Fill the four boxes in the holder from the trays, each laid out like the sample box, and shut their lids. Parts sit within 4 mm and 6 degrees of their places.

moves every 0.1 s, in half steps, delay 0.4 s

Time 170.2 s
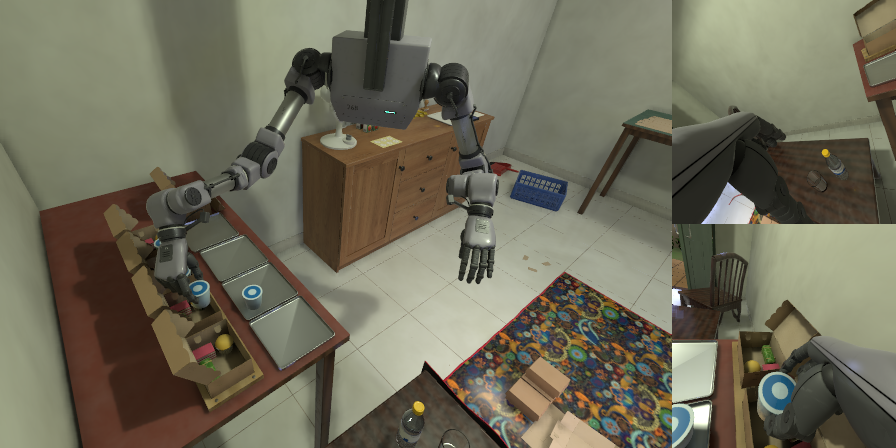C537 R420665396529596496500496400033t515512624i523576625m505544567r488541560l473539554e447620492 L595658420496598483525518595096t515512623i526395624m505394625r484394622l460398603e633641523

R500500497
hold
hold
hold
R499520498
R499542498
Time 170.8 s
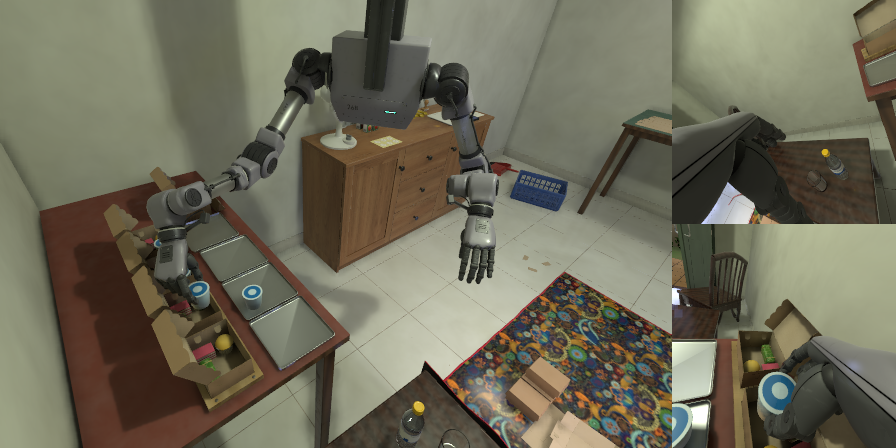C537 R420665396529596496499496400033t515512624i523576625m505544567r488541560l473539554e447620491 L595658420496598483525518595096t515512623i526395624m505394625r484394622l460398603e633641523

R502560499
R500562500
R500556500
R500540500
R500526500
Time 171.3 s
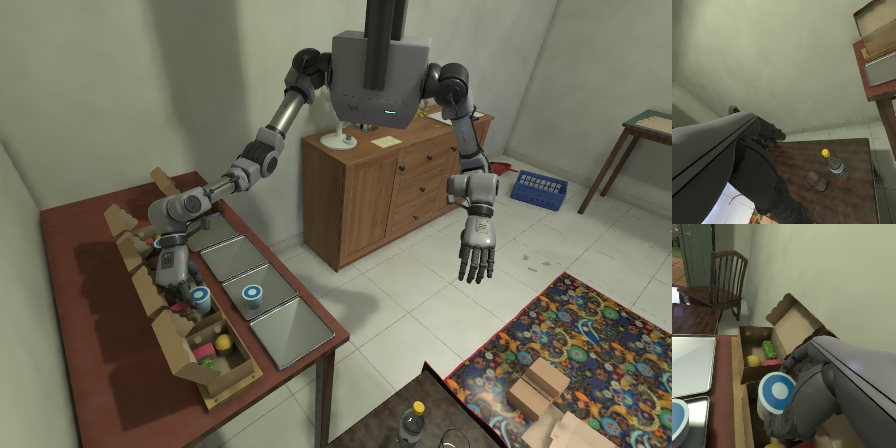C537 R420671396529596496500496400033t515512624i523576625m505544567r488541560l473539554e447619490 L595658420496598483525518595096t515512623i526395624m505394625r484394622l460398603e633641523

R500518500t501505500i500496500m500500499r500500499l500500499
Rt500502500i500499500m500500499r500500499
Rt500499500i500500499m500500501r500500501l500500501
Ri500501500m500500501r500500501l500500501
Rt500499500
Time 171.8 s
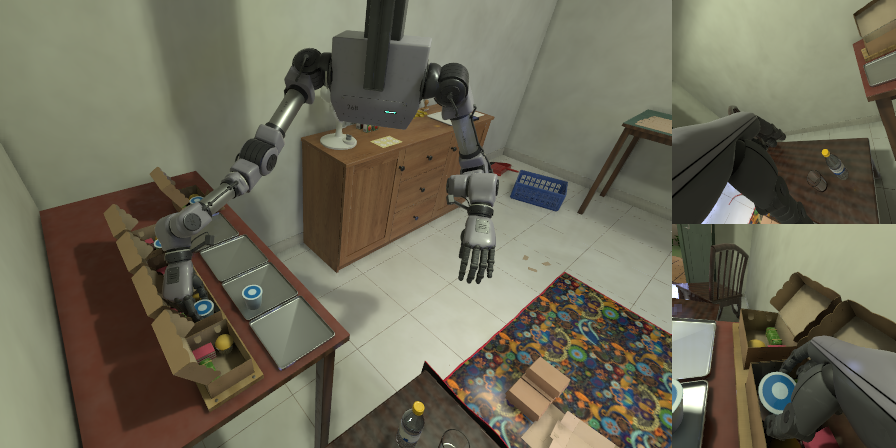C537 R420683396529596496499496400033t515512624i523576625m505544567r488541560l473539554e447616487 L595658420496598483525518595096t515512623i526395624m505394625r484394622l460398603e633641523

Rt500499500i500501500
Rt500497500i500502500
Rt500497500i500503500
Rt500498500i500504500m500500502r500500501l500500501
Rt501500500r500499502
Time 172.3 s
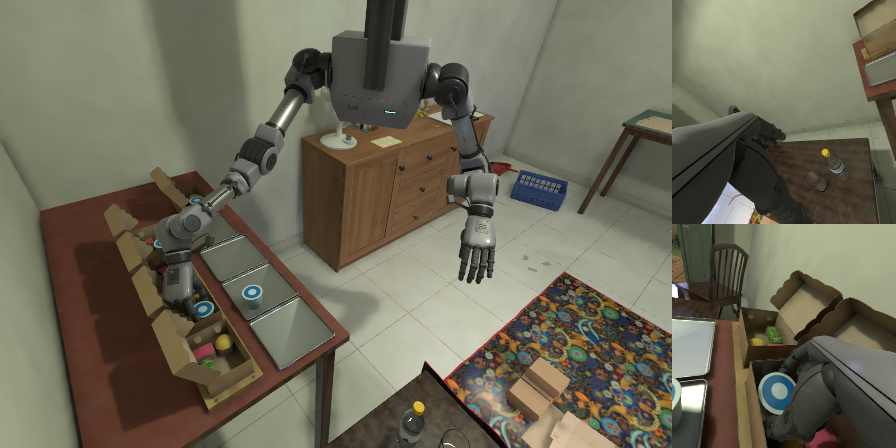C537 R420683396529596496499496400036t514511624i523578625m505544567r488541560l473539555e447615486 L595658420496598483525518595096t515512623i526395624m505394625r484394622l460398603e633641523

hold
R502500499t500501500i500502500r500500501
Ri500502500
hold
Ri500502500
R500496500
R500480500
R500460500
R504452502
R511454507i500499500m500500502r500500502l500499502
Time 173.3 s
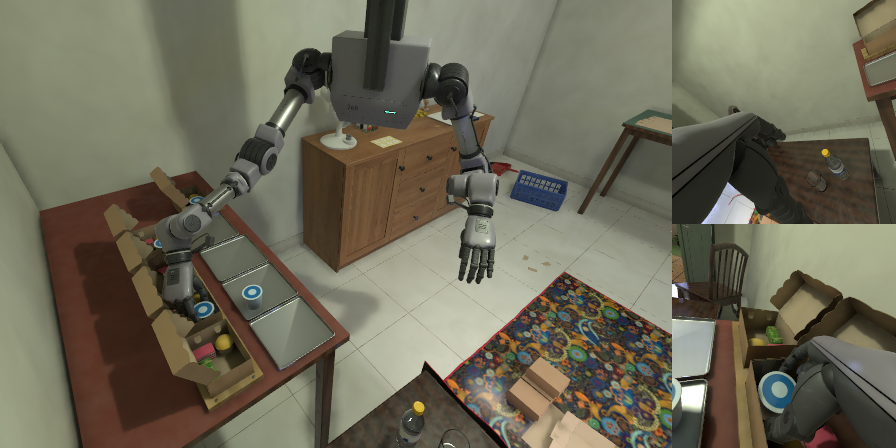C537 R420683396529596496499496400039t515509624i524582625m505544569r489541562l473539556e447615486 L595658420496598483525518595096t515512623i526395624m505394625r484394622l460398603e633641523

R533472522i500499500m500500504r500499503l500499503
R560488539t500498500i500502500
R587504553t500496500i500504500m500500503r500500502l500500502
R599510559
R590516551499500498500
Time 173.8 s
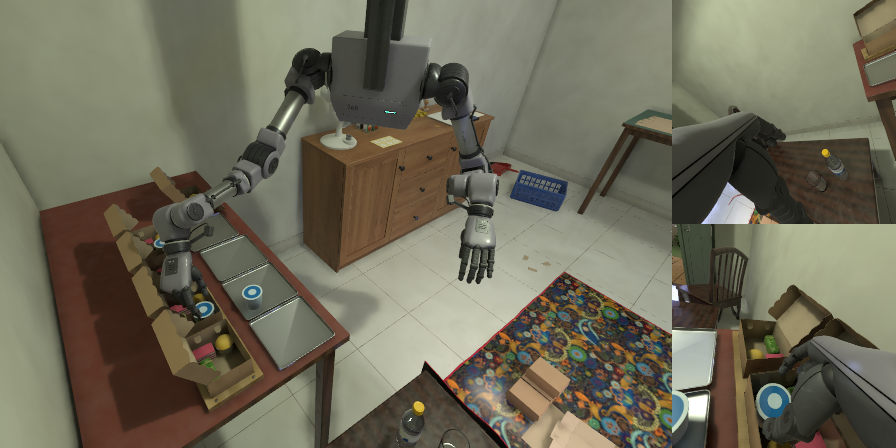C537 R421674397528596496499496400039t515509624i524584625m505544570r489541562l473538556e448621491 L595658420496598483525518595096t515512623i526395624m505394625r484394622l460398603e633641523

R572520542
R548522528
R524518514
R509510505
hold
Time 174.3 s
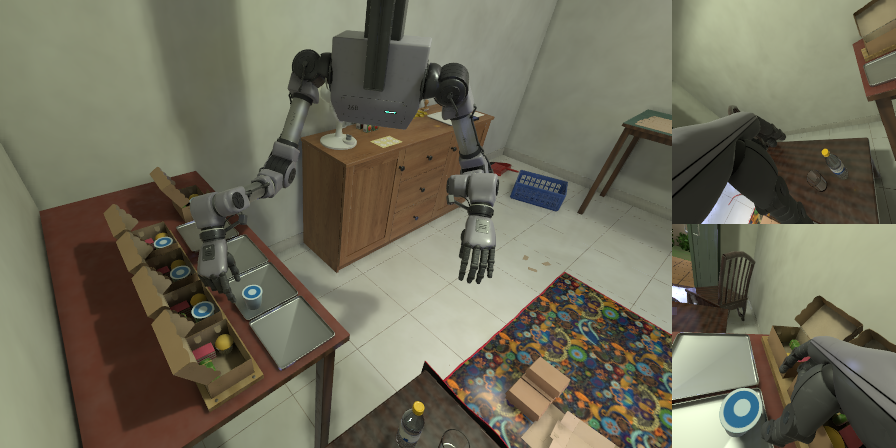C537 R442674409528596495499495400044t514506624i524587625m505543574r489540566l473538559e461639508 L595658420496598483525518595096t515512623i526395624m505394625r484394622l460398603e633641523

R500502500
hold
hold
hold
hold
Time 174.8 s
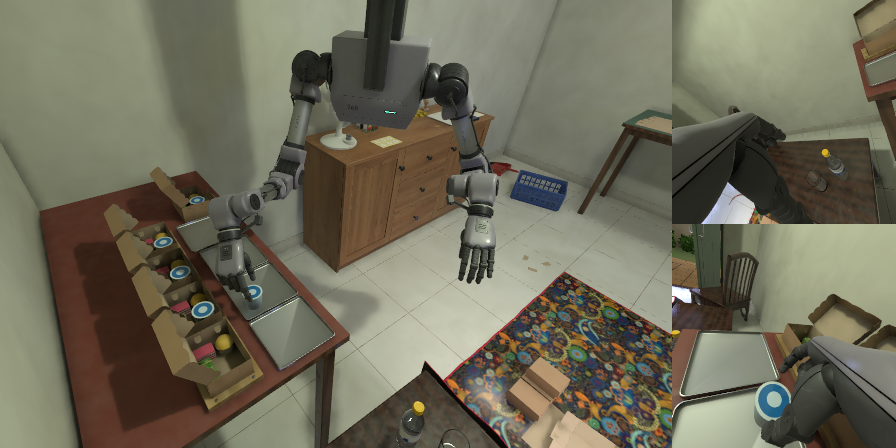C537 R449678413529596495499495400045t514506624i524587625m505544574r489540566l473538559e466643513 L595658420496598483525518595096t515512623i526395624m505394625r484394622l460398603e633641523

hold
R500516500
R500532503t501501500i500498500
R503534503t500505500i499494500
R501526502t500508500i499491500
R499512498t500510500i499490500
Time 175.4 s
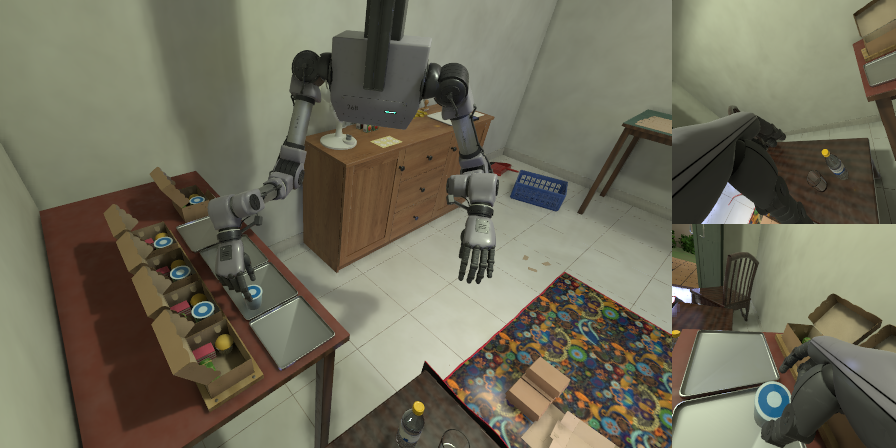C537 R449678413529596495499495400045t514506624i524587625m505544574r489540566l473538559e466643513 L595658420496598483525518595096t515512623i526395624m505394625r484394622l460398603e633641523

Rt500509500i499495500
R500500500501500502500t500497500i500499500
Rt501501500i500495500m500500499r500500499l500500499
Rt501502499i500494499m500500497r500500497l500500497
Rt500506499i499493499
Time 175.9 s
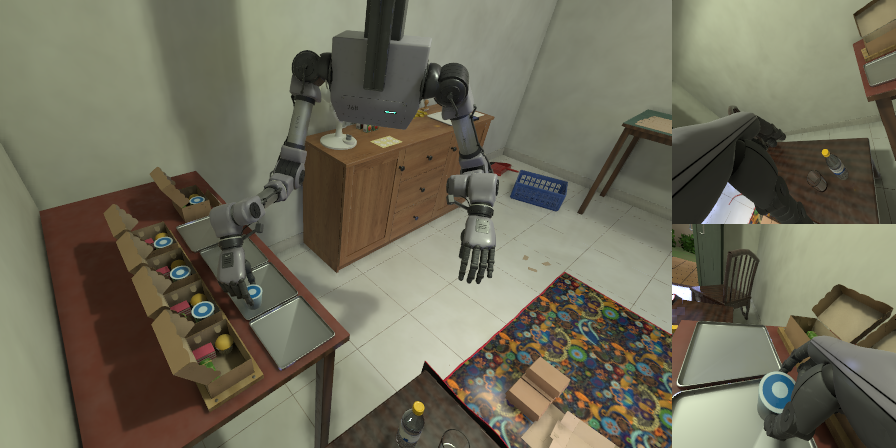C537 R449684413529596495499495400033t515513624i523578626m505544574r489540566l473538559e467643513 L595658420496598483525518595096t515512623i526395624m505394625r484394622l460398603e633641523

Rt500507499m500500497r500500497l500500498
Rm500500497r500500497l500500498
Rm500500497
Rt501506500m500500497r500501498l500501498
R498496501
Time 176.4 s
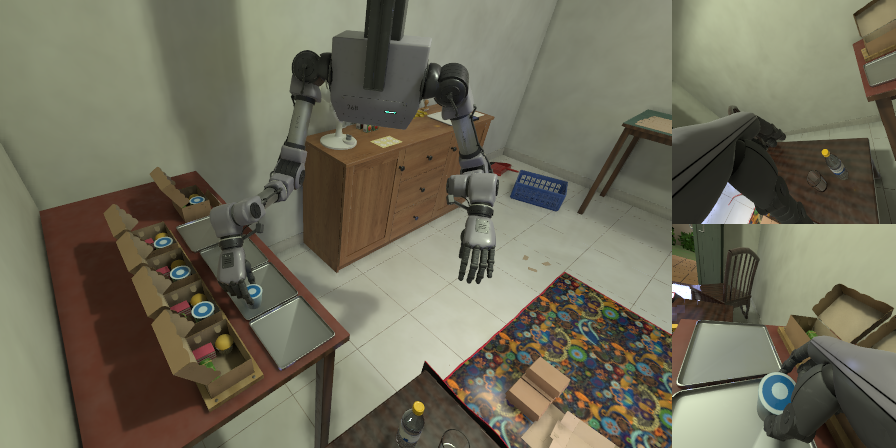C537 R449684413528596496499496400033t515512624i523576625m505544571r489540563l473538557e467643513 L595658420496598483525518595096t515512623i526395624m505394625r484394622l460398603e633641523

R497480503
R491460505
R470452514
R448454524
R441460529
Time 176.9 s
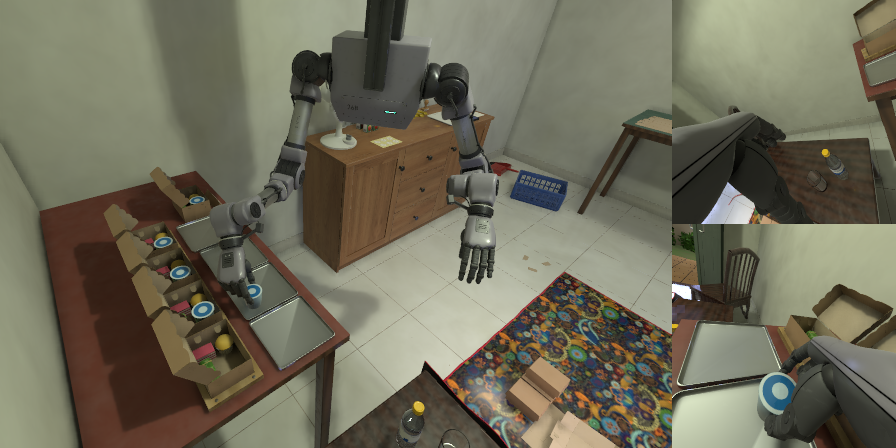C537 R449684413528596496499496400032t514513624i523576625m505544567r488541560l473539554e467643513 L595658420496598483525518595096t515512623i526395624m505394625r484394622l460398603e633641523

R449468526
R464478519
R479488512
R489496506
R497498503
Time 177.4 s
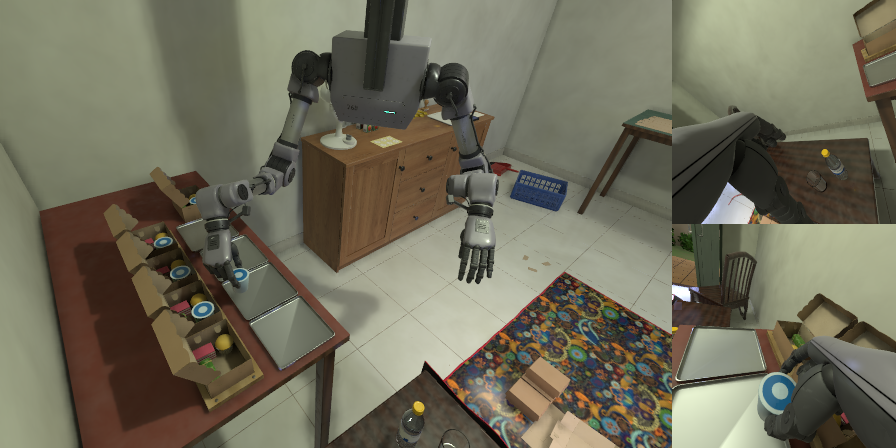C537 R439672419528596496499496400032t514513624i523576625m505544567r488541560l473539554e458642517 L595658420495598483525518595096t515512623i526395624m505394625r484394622l460398603e633641523

hold
hold
B500500501
B505505510
B512514526
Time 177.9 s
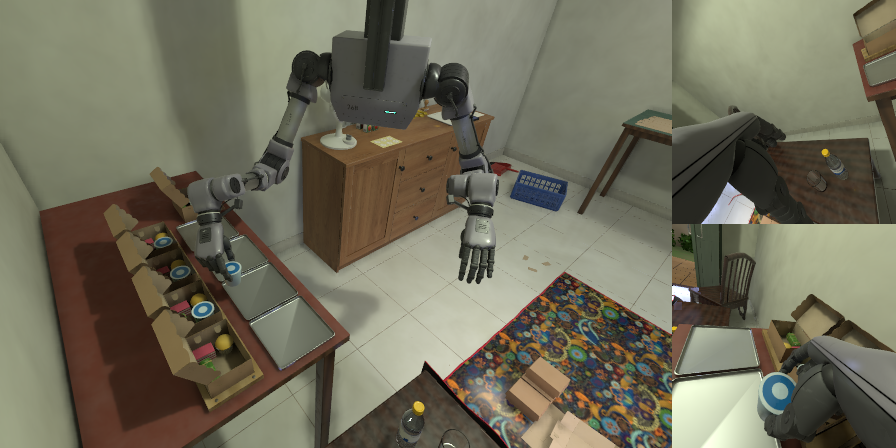C537 R435670421528596496499496400032t514513624i523576625m505544567r488541560l473539554e452641519 L595658420496598483525518595096t515512623i526395624m505394625r484394622l460398603e633641523

B519525545
B525531557
B529533562
B529531560
B525528554
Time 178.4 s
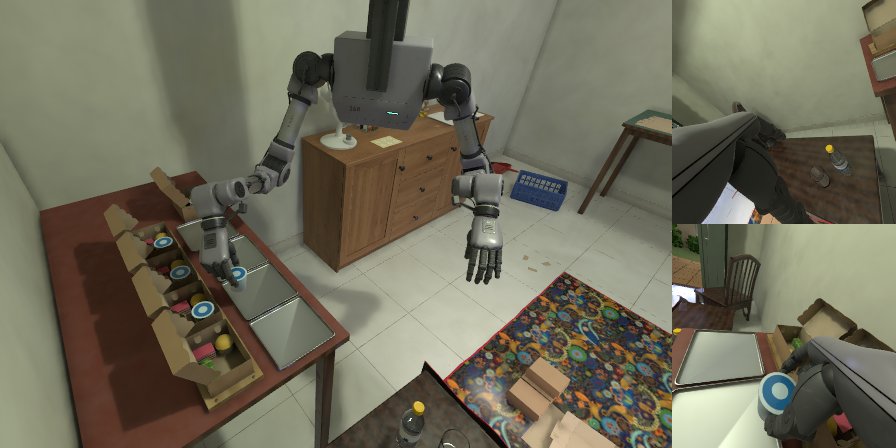C537 R443670413528596497504496400032t514513624i523576625m505544567r488541559l473539554e455641514 L603658420496598483520518596096t515512623i526395624m505394625r484394622l460398603e635641523

B518520539
B509510520
hold
hold
hold
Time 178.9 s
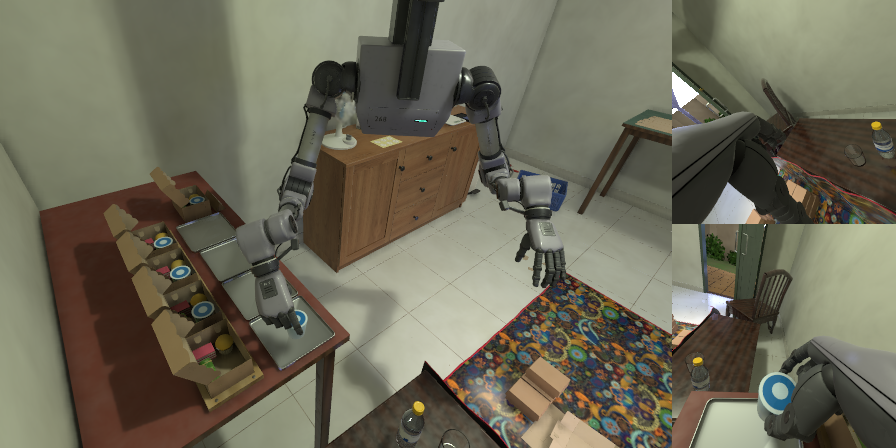C537 R487670377528596503525496403032t514513624i523576625m505544567r488541560l473539554e476641480 L642657418500598482499518598096t515512623i526395624m505394625r484394622l460398603e650641527

hold
hold
hold
hold
hold
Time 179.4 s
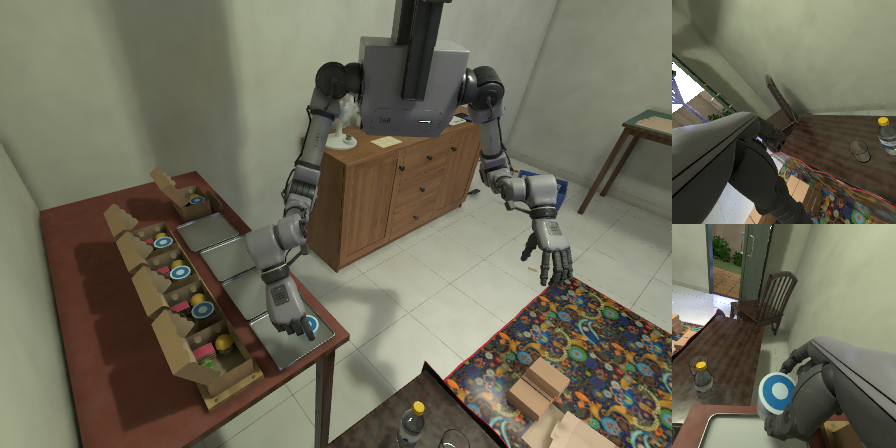C537 R490670376528596504527496404032t514513624i523576625m505544567r488541559l473539554e480641475 L644658419500598482497518598096t515512623i526395624m505394625r484394622l460398603e652641528

R470488498500506500500t502506500m500501499r500500499l500500499
R438474496500510500500
R404464493500516500500
R385460488500520500500
R374470478500522500500
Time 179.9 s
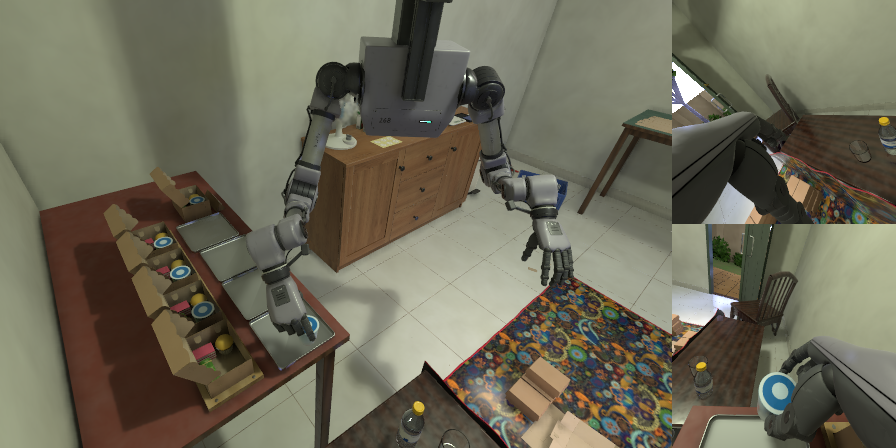C537 R490670375528596504527496404032t514513624i523576625m505544567r488541559l473539554e480641475 L645657419501598482497518598096t515512623i526395624m505394625r484394622l460398603e652641528

R378486467499522498500
R398502459499520498500
R422514458500516500500
R451516468498512501500
R471514477498508501500
